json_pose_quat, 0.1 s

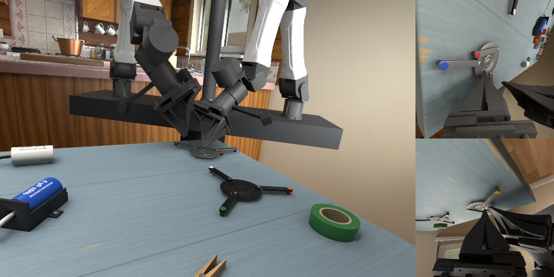R 380 -6 42, -1 66 -75, -98 14 13, 0. L 364 50 16, 58 -50 -64, 59 -29 76, 0. Camera 954 104 196, -96 -9 -27, -12 99 11
{"right": {"position": [0.380, -0.006, 0.042], "rotation": [0.219, -0.596, 0.722, 0.274], "gripper": 0.000}, "left": {"position": [0.364, 0.050, 0.016], "rotation": [0.399, 0.789, 0.445, 0.142], "gripper": 0.000}}

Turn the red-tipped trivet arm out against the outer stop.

{"right": {"position": [0.386, 0.005, 0.052], "rotation": [0.204, -0.625, 0.694, 0.294]}, "left": {"rotation": [0.399, 0.790, 0.444, 0.142]}}
